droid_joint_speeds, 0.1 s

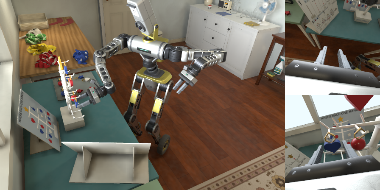R joints 86 2 -106 59 19 -85 -76, 686 -100 256, 81 -52 -26, -54 -84 0, 63. L joints 89 120 -76 133 -65 57 153, 321 364 317, 59 -37 -72, -58 -81 -5, 36. Torso joints 378. Base. Camera 1339 730 1026, -70 -42 -58, -53 85 2

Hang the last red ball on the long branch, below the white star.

[0.03, 0.02, 0.02, 0.27, 0.01, -0.24, 0.05, 0.43, 0.00, 0.00, 0.00, 0.00, 0.00, 0.00, 0.00, 0.67, 0.000, 0.000, 0.000, 0.00]
